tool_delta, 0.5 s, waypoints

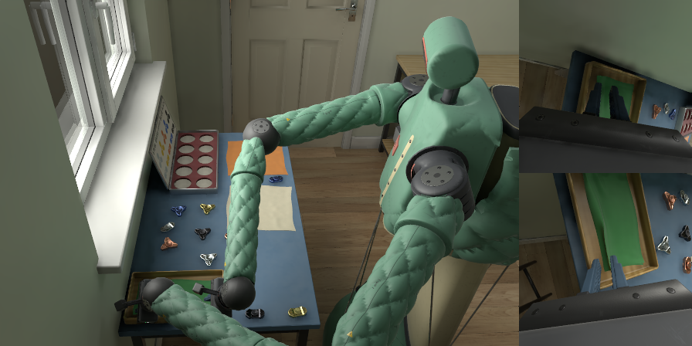R -123 1158 822, -44 80 40, -4 -46 89, 18. L -323 1157 812, -44 80 40, -4 -46 89, 16. Base. Camera 1217, 1 63 78, 100 -2 0

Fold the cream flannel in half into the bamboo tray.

R500521476513500506505 L500521476513500506505 B500500500
